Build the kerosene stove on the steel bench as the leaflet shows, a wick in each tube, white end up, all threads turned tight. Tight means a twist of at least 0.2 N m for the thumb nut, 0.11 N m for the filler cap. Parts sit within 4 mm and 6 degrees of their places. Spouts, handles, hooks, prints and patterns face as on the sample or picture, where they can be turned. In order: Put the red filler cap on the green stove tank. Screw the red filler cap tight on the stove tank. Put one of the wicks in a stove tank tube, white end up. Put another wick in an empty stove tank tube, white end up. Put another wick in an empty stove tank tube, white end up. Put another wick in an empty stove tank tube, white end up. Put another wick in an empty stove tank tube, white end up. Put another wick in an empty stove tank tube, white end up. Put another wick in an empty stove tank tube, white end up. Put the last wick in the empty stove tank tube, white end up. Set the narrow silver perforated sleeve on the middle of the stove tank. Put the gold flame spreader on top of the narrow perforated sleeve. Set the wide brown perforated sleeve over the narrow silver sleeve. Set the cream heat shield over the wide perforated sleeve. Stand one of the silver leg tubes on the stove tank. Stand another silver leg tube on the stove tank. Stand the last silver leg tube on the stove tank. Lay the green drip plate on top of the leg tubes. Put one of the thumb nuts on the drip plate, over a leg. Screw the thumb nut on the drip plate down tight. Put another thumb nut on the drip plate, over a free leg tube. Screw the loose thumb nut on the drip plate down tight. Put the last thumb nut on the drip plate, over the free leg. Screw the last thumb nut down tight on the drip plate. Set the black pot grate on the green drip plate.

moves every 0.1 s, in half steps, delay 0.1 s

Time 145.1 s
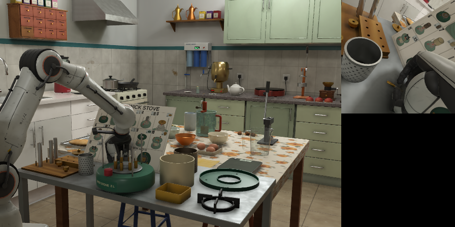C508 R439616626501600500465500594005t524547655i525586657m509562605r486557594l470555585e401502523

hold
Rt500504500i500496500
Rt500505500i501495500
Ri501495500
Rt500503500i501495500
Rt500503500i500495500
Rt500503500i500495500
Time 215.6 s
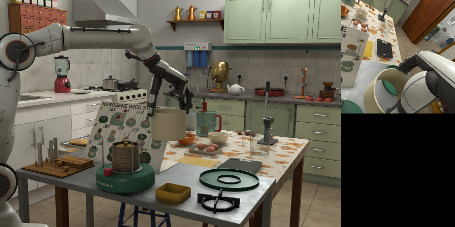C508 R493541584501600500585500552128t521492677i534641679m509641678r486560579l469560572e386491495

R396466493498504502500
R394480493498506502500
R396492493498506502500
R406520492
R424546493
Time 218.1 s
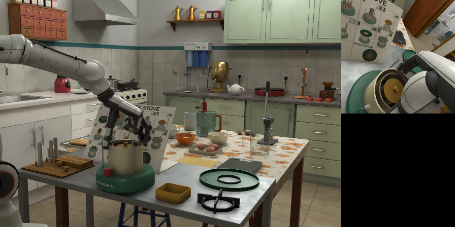C508 R458575581500600499588500547128t521491677i533641679m509641678r486561580l469560572e370490479

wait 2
R500506498t500508502i499496501m500496500
Rt500501500i500499500m500500501
R500504498t500499500i500501500m500501500
R500498498t500499500i500502500m500502500
R498478498t500499500i500502500m500502500
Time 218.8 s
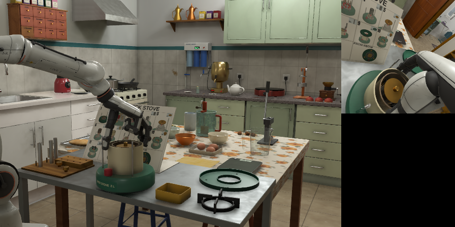C508 R458575581500600499588500547133t521489676i534643678m509642679r486561580l469560572e370490479

R494454502t500498500i500502500m500503500
R479434513i500502499m500503500
R459428526t500498499i500503499m500504499r500499502l501497503
R436446541500502500500i500503499m500504499r500497509l500498504
R420470552500504500500t501498500r500499507l501497508
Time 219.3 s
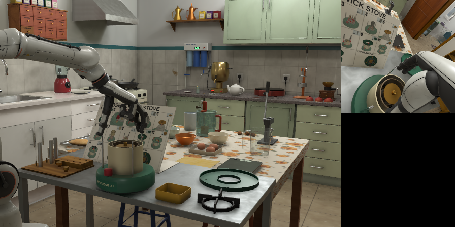C508 R449560586500600500589500547136t521486675i534647677m509648678r486559583l469557575e370491476

R414490556500504502500i500501500r500499504l500499505
R410500558500504502500r500500503
R412506558500504502500l500500502
R412506558500504502500r500500503l501500502
R414506556500504504500r500500503l501500502
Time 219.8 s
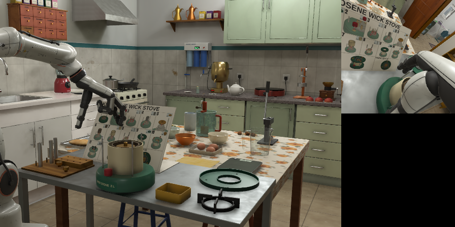C508 R426559601501600500591499542136t522484675i534649677m509649678r486558590l469556581e375490481

R412506556500504504500l501500502
R412506558500504502500r500499502l500500502
R412506556500504502500r500499502l500499502
R414506556500504502500
R414504556500504502500
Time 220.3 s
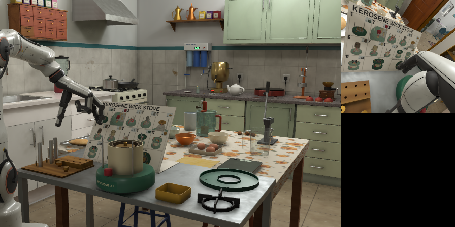C508 R402561617501600499593499538136t522484675i534648677m509649678r486557593l469555585e375490496

R414504556500504504500
R414506554502504504500
R414506556502504502500
R416506556500504502500
R418510554500504502500
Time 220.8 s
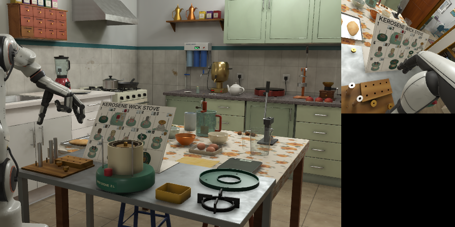C508 R380562630501600500594499534136t522484675i534648677m509649678r486557594l469555585e371493510

R424516549
R445524534
R471526517
R490516504
R500502500
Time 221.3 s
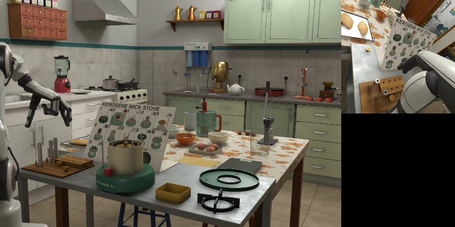C508 R365568640501600500595499532136t522484675i534648677m509649678r486557594l469555585e364499525

hold
hold
hold
hold
R504498496
hold
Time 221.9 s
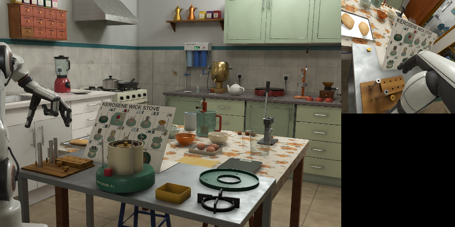C508 R365568640500600500595500532136t522484675i534648677m509649678r486557594l469555585e365499525

R504498496
hold
hold
hold
R502504498t500505501i500493501m500494500
R502510500t500511501i500487501m500488500
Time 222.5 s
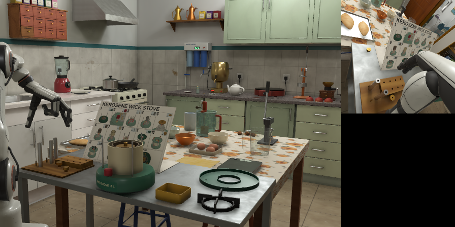C508 R365569640500600500595500532136t522486676i534646678m509647678r486557594l469555585e365499524

R502514500t499512501i500487500m500487500
R502514500t499513500i500490499m500487500
R502514498t500512500i500489500m500488500
R502514498t500512500i500487500m500488500
R502514498t500512500i500487500m500488500
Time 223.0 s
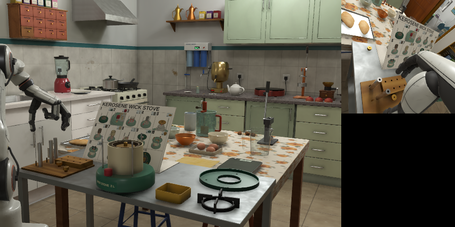C508 R366573640500600500595500532101t521505677i534627678m509628678r486557594l469555585e365499525

R502514500t500511500i500488500m500488500
R504514500t500510500i500488500m500488500
R504514500t500510500i500488500m500488500
R502512498t500510500i500488500m500488500
R502514498t500510500i500488500m500488500
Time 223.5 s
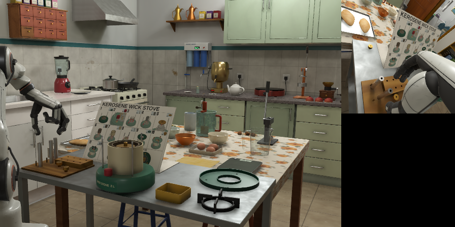C508 R366577641500600500595500532064t521522677i534606678m509608678r486557594l469555585e365500526

R502514498t500510500i500488500m500488500
R502514500t500510500i500494500m500488500
R502516500t500510500i500495500m500495500
R502522498t500502500i500499500m501500500
R502528498t500503499i500495499m500498499r500500499l501500499
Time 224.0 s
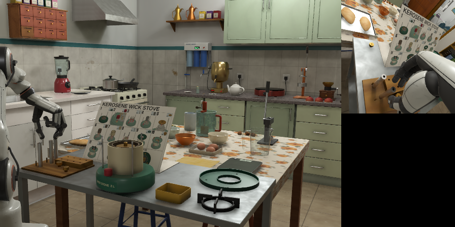C508 R366583641500600500595500532034t521537677i534592678m509593678r486557594l469555585e364500527

R502530498t500502500i500498500m500498500r499500500l501500500
R502520498t500505500
Rr500500501
Rt500504499i500498499m500498499r501500500
Rt501509498i499495499m500495499r500501496l500501497
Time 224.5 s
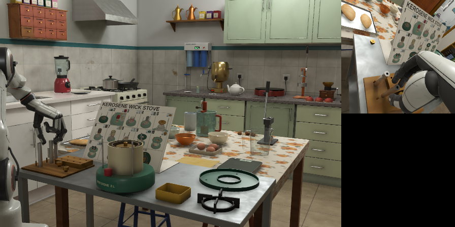C508 R366587641500600500595500532028t521541677i534590678m509591678r486557594l470555585e364501528

Rt500504500i500498500m500497500r499500500l500501500
R502500498i500498501m500497501r500500501l500500501
Rt499500501i500497501m500497501
Rt499502500i500496500m500496500r500500501
Rt500504500i500494500m500495500
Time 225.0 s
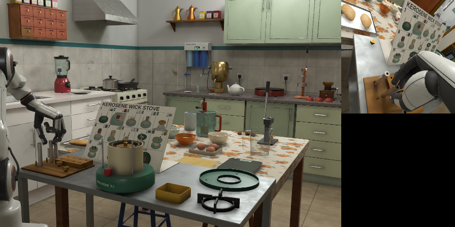C508 R366588641500600500595500532016t521547676i533584678m509584678r486557594l470555585e364501528

Rt500504500i500495500m500495500
Ri500495500m500495500
R500496498t500498500i500499500m500498500
R500484498t501505499i499497499m500498499r500500499l501500499
R504470496t501512497i499495498m500496498r500500496l501500496
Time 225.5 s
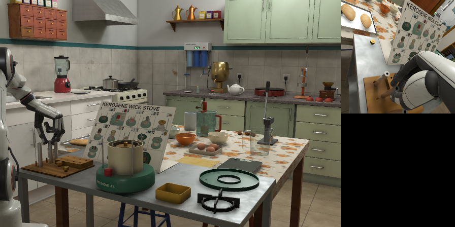C508 R366587641500600500595500532010t521548677i534580678m509580678r486557594l470555585e364501527

R518448491t502516495i499493497m499495497
R535436484500502500500m499495497r500500496l501501496
R559436475500508500500t502514496i498491497m500493497r500500496l501501496
R579448467500512500500r500501496
R590456462500514500500r500501496l500501497
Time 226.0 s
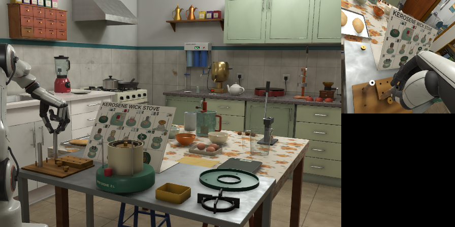C508 R375573637500600500596500529006t521552676i534580678m509579677r486557587l470557579e367498523

R592458460500518498500r500501496l500501497
R590462462498520498500
R590462462498520498500r500501496l500501497
R592460462498520498500
R590460462498520496500
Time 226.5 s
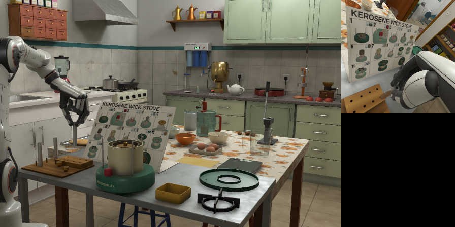C508 R402562627500600500599500510006t521552676i534579678m509578677r486559581l469558574e374494514

R592462462498520496500t503513496r499502498l500501499
R592462462500520498500
R590460462500518498500
R592460462498520496500
R590462462498520496500
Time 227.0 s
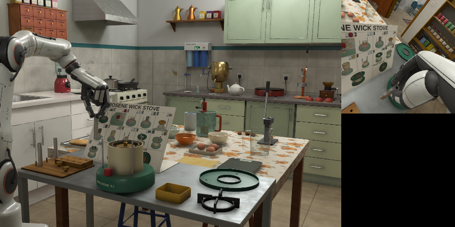C508 R427551617501600499600499492006t521552676i534579678m509578677r486560580l469559573e379493511

R590464462498520496500
R590462462500520498500
R592462462500518498500
R592460462498518496500
R590462462498518496500
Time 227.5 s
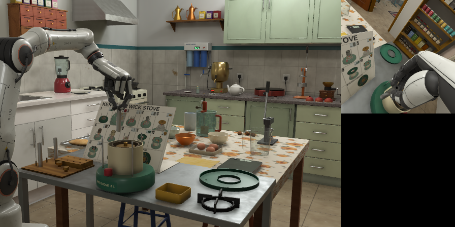C508 R452541607502600499597498475006t521552676i534579678m509578677r486560580l469559573e385494514

R589470464498514498500
R585476464500510498500
R559498475
R531514485
R510516494
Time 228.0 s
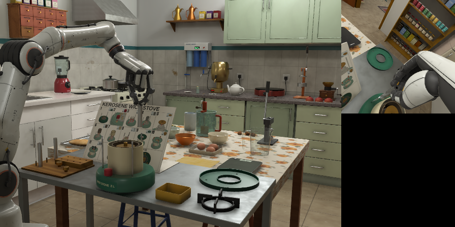C508 R471539600502600498594498467006t521552676i534579678m509578677r486560580l469559573e390496516

R500504498
hold
hold
hold
hold
R496500500
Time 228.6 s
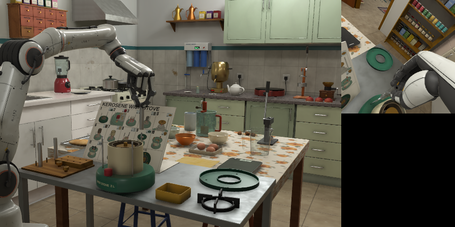C508 R471539600503600498594497467006t521552676i534579678m509578677r486560580l469559573e390496515

hold
Rt503514496i498491497m499495498r500501499
hold
hold
R500498496
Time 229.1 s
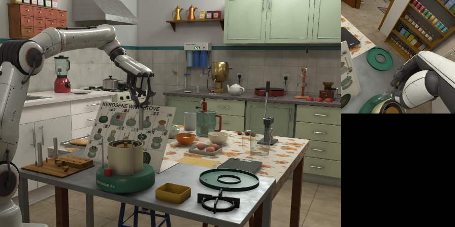C508 R470540600503600498594497467005t521552676i534580678m509578678r486561579l469559572e390496515

R500502490502502500500
R501504488504502500500
R502506490504500500500
R500508496
R498510498
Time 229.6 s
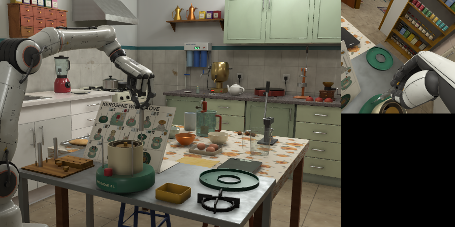C508 R471541598503600501594498467005t521552676i534580678m509578678r486561579l469559572e389495513

R498508498
R500508498
R500510496
R498498498
hold
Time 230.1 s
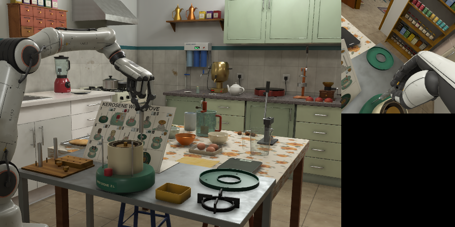C508 R471542598503600501594497467005t521552676i534579678m509578678r486561579l469559572e389494512

hold
Ri497490496
hold
hold
R500496500
R500492500
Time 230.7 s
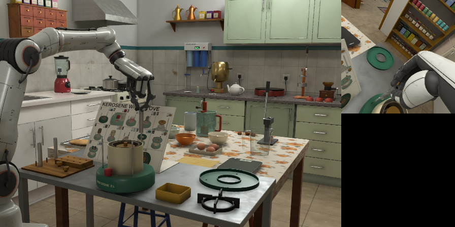C508 R471542598503600500594497467005t521552676i534579678m509578678r486561579l469559572e389495512

hold
hold
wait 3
R500498500
R500502500498500500500
R500506498
